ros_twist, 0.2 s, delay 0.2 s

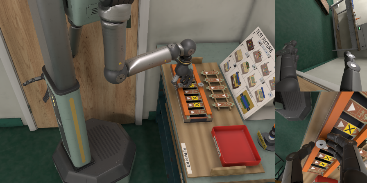R 409 -280 853, 0 0 -100, 100 4 0, 35, tips 0 -27 145, 23 25 146, 0 26 147, -23 25 147. L -218 254 655, -87 -17 -47, -50 39 77, 126, tips 0 76 145, 23 -74 147, 0 -74 147, -23 -74 147. Base. Camera -353 -1021 1845, 39 58 -71, 85 -53 3

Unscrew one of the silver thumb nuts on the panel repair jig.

right_twist: {linear: {x: 0.001, y: 0.001, z: -0.004}, angular: {x: -0.02, y: -0.01, z: -2.21}}
right_gripper: {position: 0.035}
right_thumb: {thumb_x: 0.000, thumb_y: 0.000, thumb_z: 0.000}
right_index: {index_x: 0.000, index_y: 0.000, index_z: 0.000}
right_middle: {middle_x: 0.000, middle_y: 0.000, middle_z: 0.000}
right_ring: {ring_x: 0.000, ring_y: 0.000, ring_z: 0.000}
left_twist: {linear: {x: 0.000, y: 0.000, z: 0.000}, angular: {x: 0.00, y: 0.00, z: 0.00}}
left_gripper: {position: 0.126}
left_thumb: {thumb_x: 0.000, thumb_y: 0.000, thumb_z: 0.000}
left_index: {index_x: 0.000, index_y: 0.000, index_z: 0.000}
left_middle: {middle_x: 0.000, middle_y: 0.000, middle_z: 0.000}
left_ring: {ring_x: 0.000, ring_y: 0.000, ring_z: 0.000}
cmd_vel: {linear: {x: 0.000, y: 0.000}, angular: {z: 0.00}}
